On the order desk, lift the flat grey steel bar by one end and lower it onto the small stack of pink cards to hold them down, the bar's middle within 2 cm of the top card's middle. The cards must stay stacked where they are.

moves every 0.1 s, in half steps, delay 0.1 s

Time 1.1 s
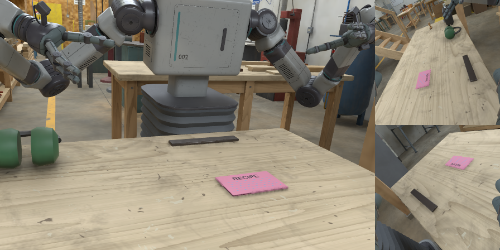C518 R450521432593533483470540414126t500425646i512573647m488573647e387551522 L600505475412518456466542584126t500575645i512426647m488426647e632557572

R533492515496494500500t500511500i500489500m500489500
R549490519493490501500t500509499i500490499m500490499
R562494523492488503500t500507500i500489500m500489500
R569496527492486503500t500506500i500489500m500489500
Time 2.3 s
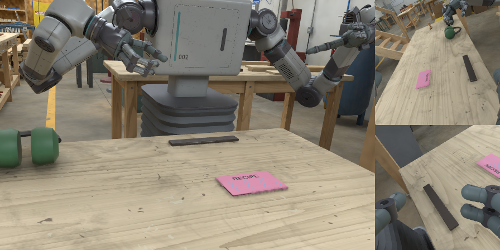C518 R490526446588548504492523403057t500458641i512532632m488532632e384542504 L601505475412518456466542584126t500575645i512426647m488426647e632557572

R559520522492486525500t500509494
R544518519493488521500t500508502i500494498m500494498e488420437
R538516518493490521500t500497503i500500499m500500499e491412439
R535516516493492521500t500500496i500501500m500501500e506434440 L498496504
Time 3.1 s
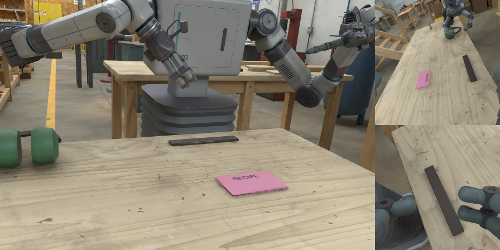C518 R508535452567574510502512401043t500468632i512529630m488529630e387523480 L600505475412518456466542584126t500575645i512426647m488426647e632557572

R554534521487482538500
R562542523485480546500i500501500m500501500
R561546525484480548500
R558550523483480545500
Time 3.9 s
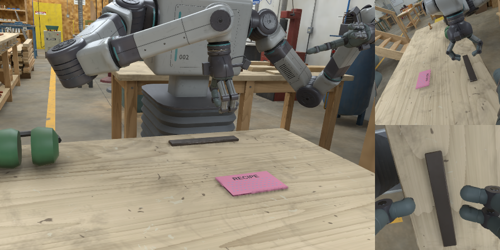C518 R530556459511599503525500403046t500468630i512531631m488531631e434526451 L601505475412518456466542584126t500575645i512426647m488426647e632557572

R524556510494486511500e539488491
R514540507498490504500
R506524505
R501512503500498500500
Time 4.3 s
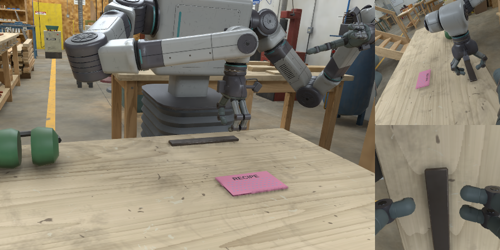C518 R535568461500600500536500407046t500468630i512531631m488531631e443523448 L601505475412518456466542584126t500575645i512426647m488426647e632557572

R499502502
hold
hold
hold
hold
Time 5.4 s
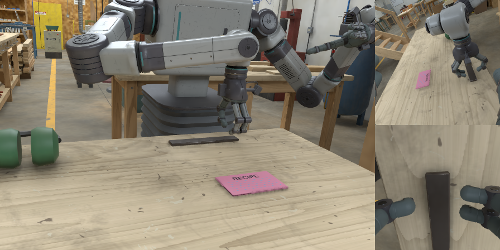C518 R536569462500600500537500407046t500468630i512531631m488531631e444523448 L601505475412518456466542584126t500575645i512426647m488426647e632557572

R497506501
R497508501
R497508501
R496510500
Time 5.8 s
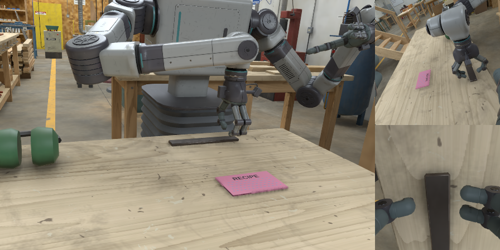C518 R536571462500600500537500407046t500468630i512531631m488531631e444524449 L601505475412518456466542584126t500575645i512426647m488426647e632557572

R496510500
R497510501501500498500
R497508501
R498508499
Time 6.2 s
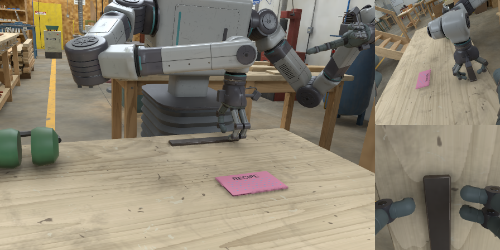C518 R535574462500600500537500407046t500468630i512531631m488531631e443525449 L601505475412518456466542584126t500575645i512426647m488426647e632557572

R498508499
R499510502
R497510501
R497508501
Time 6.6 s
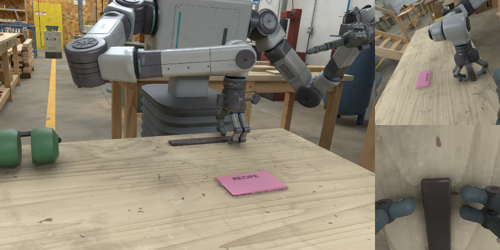C518 R536576461500600500537500407045t500468630i512531631m488531631e443526450 L601505475412518456466542584126t500575645i512426647m488426647e632557572

R497498501
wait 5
R497500501
R497502501t500504500i500497500m500498500
Rt500506500i500495500m500495500
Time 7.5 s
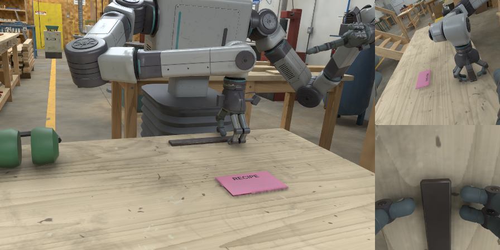C518 R536576461500600500537500407045t500468630i512531630m488530630e443526450 L601505475412518456466542584126t500575645i512426647m488426647e632557572

Rt500506500
Ri500495500m500495500
Ri500495500m500495500
Rt500502500i500495500
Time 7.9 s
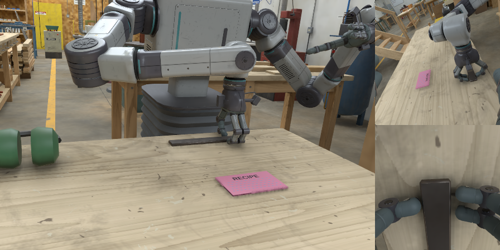C518 R536577461500600500537500407034t500474629i512525630m488525630e442526450 L601505475412518456466542584126t500575645i512426647m488426647e632557572

Rt500502500i500495500m500496500
Rt500503500i500496500m500496500
Rt500503500i500496500m500496500
Rt500498500i500501500m500496500
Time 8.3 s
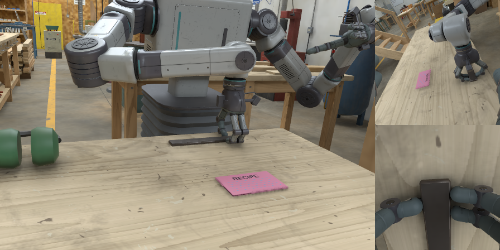C518 R535577461500600500537500407027t500476629i512520630m488521630e442526450 L601505475412518456466542584126t500575645i512426647m488426647e632557572

Rt500502499i500498500m500498500
Rt500509496i500493497m500494497
Rt500515493i500488495m500490495
Rt500515492i500488494m500489494
Rt500516492i500486494m500487494
Rm500487495
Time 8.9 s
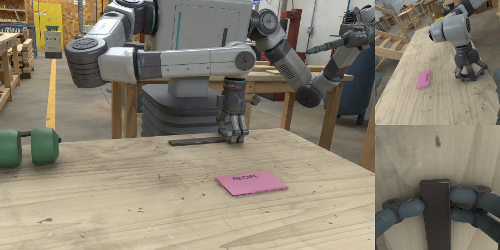C518 R536577461500600500537500407024t500478628i512519630m488519629e442526450 L601505475412518456466542584126t500575645i512426647m488426647e632557572

hold
hold
Re502514505
R498500504e503538515
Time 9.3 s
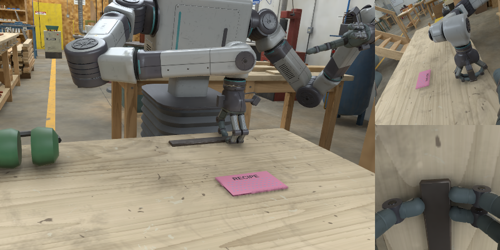C518 R536577461500600500537500407024t500478629i512519630m488519630e443527450 L601505475412518456466542584126t500575645i512426647m488426647e632557572

Re506556523
Re508560529
Re510560532
Re512558533
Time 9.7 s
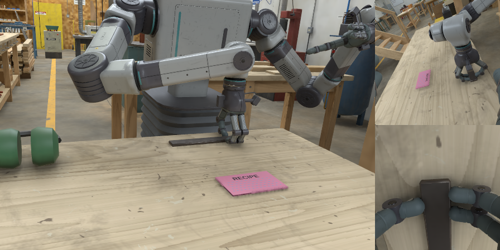C518 R536577461500600500537500407024t500478629i512519630m488519630e444539456 L601505475412518456466542584126t500575645i512426647m488426647e632557572

Re514556534
Re516554538
R497494501500500496500
R496484500502500492500
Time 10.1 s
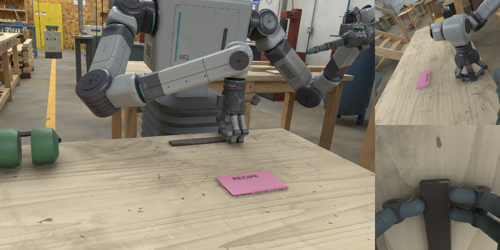C518 R536577462501600501537500407024t500478629i512519630m488519630e446548461 L601505475412518456466542584126t500575645i512426647m488426647e632557572

R494468499506500485500e473490495
R492454498508502475500e455480490
R489444492512504468500e437474492
R484438487515506463500e430484504
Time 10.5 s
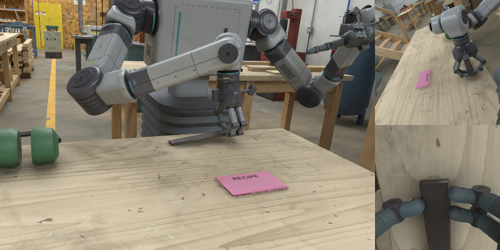C518 R535569461518598507536500407024t500478629i512519630m488519630e437545461 L601505475412518456466542584126t500575645i512426647m488426647e632557572

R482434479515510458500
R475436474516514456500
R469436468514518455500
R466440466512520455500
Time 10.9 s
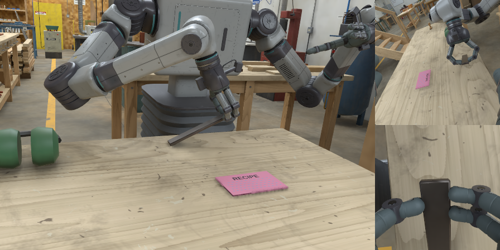C518 R532556456545588513528500404024t500478629i512519630m488519630e425545465 L601505475412518456466542584126t500575645i512426647m488426647e632557572

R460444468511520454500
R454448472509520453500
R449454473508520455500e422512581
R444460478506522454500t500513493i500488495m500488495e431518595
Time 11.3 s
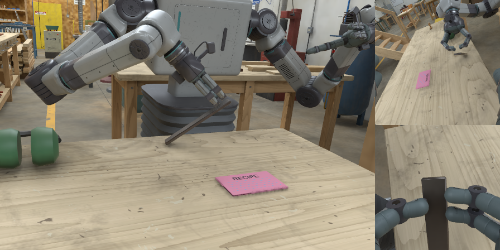C518 R524544450574567510514499401007t500488624i512511627m488512627e406546477 L601505475412518456466542584126t500575645i512426647m488426647e632557572

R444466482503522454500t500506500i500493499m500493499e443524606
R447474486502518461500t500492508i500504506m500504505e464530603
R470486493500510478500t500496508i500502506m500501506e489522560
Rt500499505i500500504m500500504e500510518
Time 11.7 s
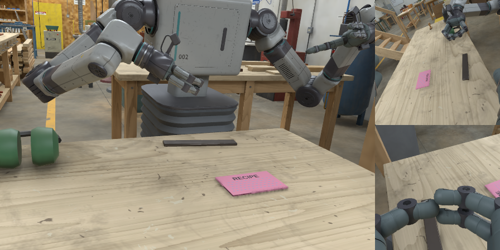C518 R513537445591542500500500400000t500491626i512506628m488507628e394550499 L600505475412518456466542584126t500575645i512426647m488426647e632557572

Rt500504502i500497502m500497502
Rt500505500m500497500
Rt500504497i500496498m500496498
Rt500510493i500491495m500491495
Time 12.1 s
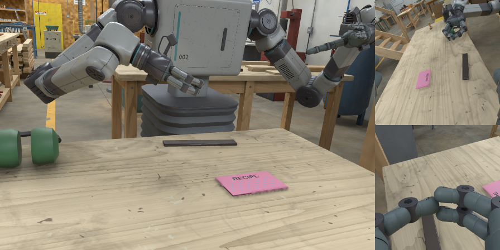C518 R513537445591541499499500400000t500494629i512505631m488505630e393551501 L601505475412518456466542584126t500575645i512426647m488426647e632557572

R501498503499500502500t500507494i500494495m500494495
R509500505501498507500t500495501i500507500m500507500 L499498502
R518506509500496518500t500480503i500518502m500518502
R529514513499494529500t500477503i500522502m500522502
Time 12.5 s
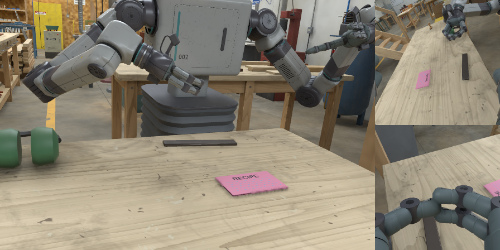C518 R514538446590544500500500400000t500493627i512506629m488506629e393550499 L600505475412518456466542584126t500575645i512426647m488426647e632557572

R536524517499492540500t500478503i500518501m500518501
R539534516497492548500i500514500m500514500
R539540516497490553500i500509500
R539544516496490555500
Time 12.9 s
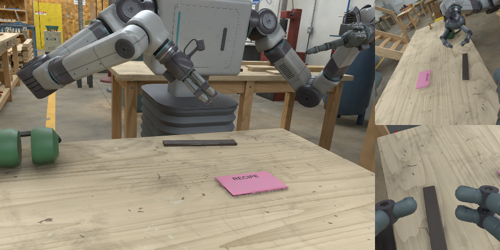C518 R522547449568573505507500400044t500468631i512529631m488529630e403542477 L600505475412518456466542584126t500575645i512426647m488426647e632557572

R537546515495490554500
R535548516493490553500t500500499e609498433
R533548515492490554500
R531550514491490552500
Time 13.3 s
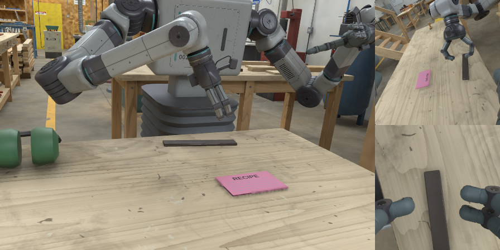C518 R530558452534594505514500401046t500468630i512531631m488531630e425541461 L601505475412518456466542584126t500575645i512426647m488426647e632557572

R526550511490490549500e592472458
R518548509492492541500e573464464
R512536506494496529500e550468474
R506526505496498516500e531480484
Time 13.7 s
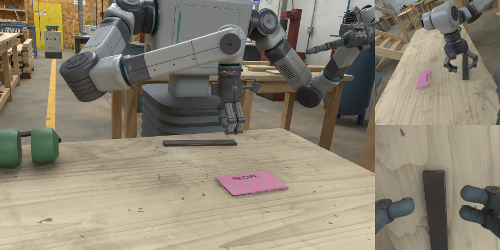C518 R534569453503600501519500402046t500468630i512531631m488531630e441535454 L601506475412518456466542584126t500575645i512426647m488426647e632557572

R501512503496498507500e514486491
hold
hold
R499498502
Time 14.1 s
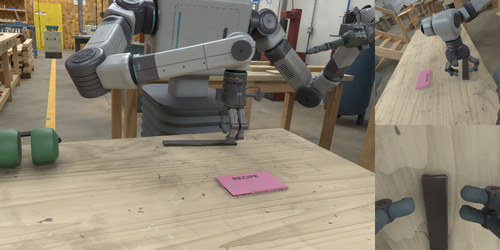C518 R534571453500600499520499402046t500468630i512531631m488531630e443533453 L601505475412518456466542584126t500575645i512426647m488426647e632557572

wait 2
R497498501
R496502500
R495506502503500499500e496490495
R495508502e494486495
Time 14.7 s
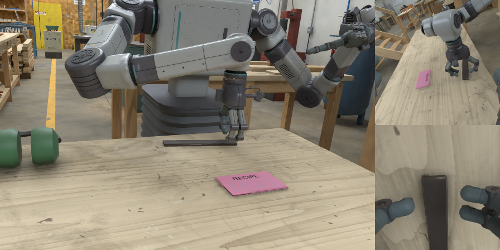C518 R534572453500600500520500402046t500468630i512531631m488531630e442533453 L601505475412518456466542584126t500575645i512426647m488426647e632557572

R495508502e496488495
R496510503e496494498
R496510503
R497508501
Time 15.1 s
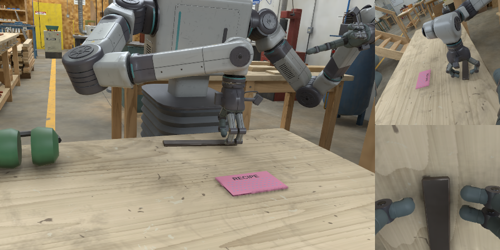C518 R534574453500600501520501402046t500468630i512531631m488531630e441531452 L601505475412518456466542584126t500575645i512426647m488426647e632557572

R497508501
R497508501
R497510501
R497510501
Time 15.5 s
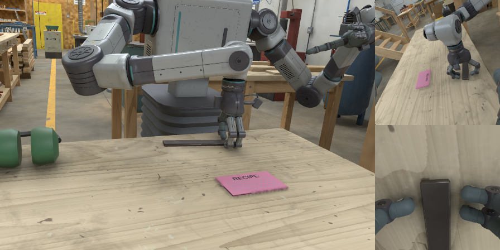C518 R534577453500600500520500402046t500468630i512531630m488530630e440532452 L601505475412518456466542584126t500575645i512426647m488426647e632557572

R497498501
R496496503m500501501
hold
hold
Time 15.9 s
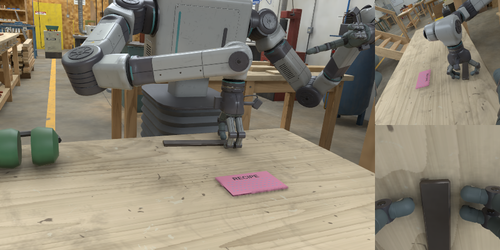C518 R533576453500600500520500402046t500467630i512531630m488531630e440532452 L601505475412518456466542584126t500575645i512426647m488426647e632557572

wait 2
R497500501
R499502502t500502499i500497500m500497500
Rt500504499i500495500m500495500
R497502501
Rt500506500i500495500m500495500
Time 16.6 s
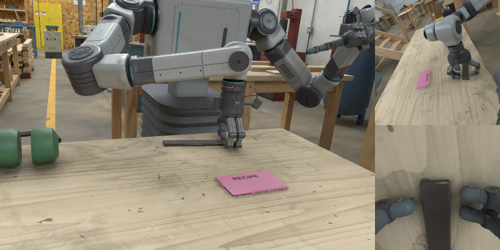C518 R533576453500600500520500402043t500469629i512529630m488529630e440532452 L601505475412518456466542584126t500575645i512426647m488426647e632557572

Ri500495500m500495500
Rm500496501
Rt500502501i500496501m500496501
Rt500502501i500496501m500496501
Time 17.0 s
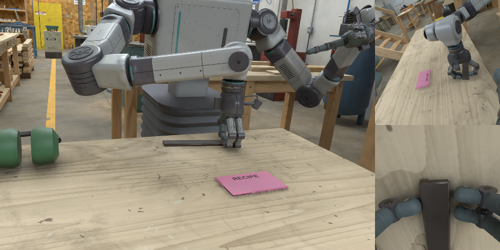C518 R533577453500600500520500402032t500474629i512524630m488524630e440532452 L601505475412518456466542584126t500575645i512426647m488426647e632557572

Rt500503500i500496500m500496500
Rt500498500i500495500m500495500
Rt500500499i500499500m500499500
Rt500506497i500496498m500496498
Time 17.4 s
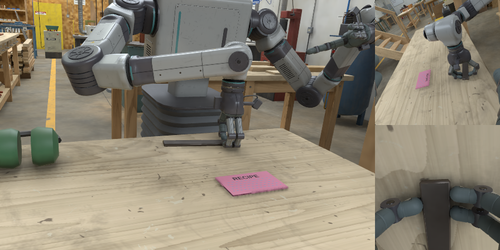C518 R533577453500600500520500402028t500475630i512520630m488520630e440532452 L601505475412518456466542584126t500575645i512426647m488426647e632557572

Rt500513494i500492496m500492496
R498500504t500517492i500488495m500488495
Rt500515493i500488495
Rt500515493i500487495m500487495
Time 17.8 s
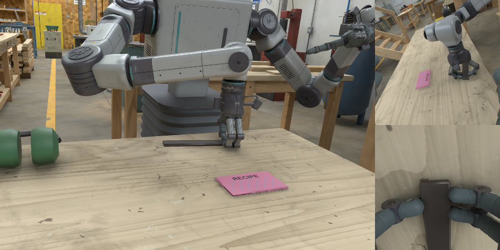C518 R533577453500600500520500402024t500478628i512519630m488519630e440532452 L601505475412518456466542584126t500575645i512426647m488426647e632557572

Ri500486494m500486494
hold
Rt500515492
hold
Re505524512
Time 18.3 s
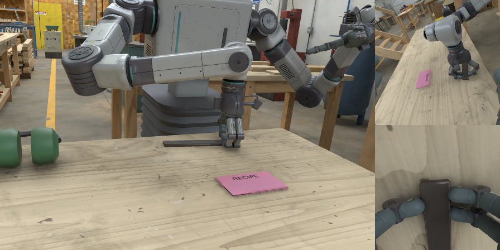C518 R533577453500600501521501402024t500478629i512519630m488519630e440532452 L601505475412518456466542584126t500575645i512426647m488426647e632557572

Re509546523
Re512554529
Re514554530
Re516554533
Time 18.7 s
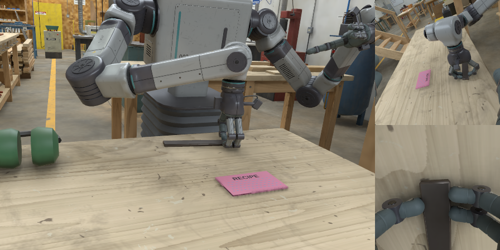C518 R533577453500600501521501402024t500478629i512519630m488519630e442542458 L601505475412518456466542584126t500575645i512426647m488426647e632557572

Re517548532
R496492503500500496500
R496482503499500488500
R494466499501500480500e464486495
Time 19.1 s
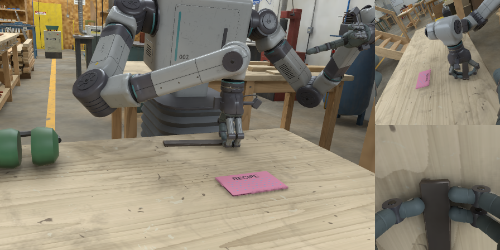C518 R533576454502600501521501402024t500478629i512519630m488519630e444548462 L601505475412518456466542584126t500575645i512426647m488426647e632557572

R490454497506502471500e448476491
R485444494507504465500e438482502
R482440491509506462500
R480440487507508461500
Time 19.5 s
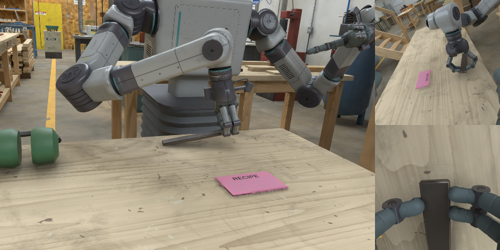C518 R532565452527596505518500402024t500478629i512519630m488519630e430545463 L601505475412518456466542584126t500575645i512426647m488426647e632557572

R476442485507508461500
R471444483507510461500
R468448479505514460500
R463452481504514462500
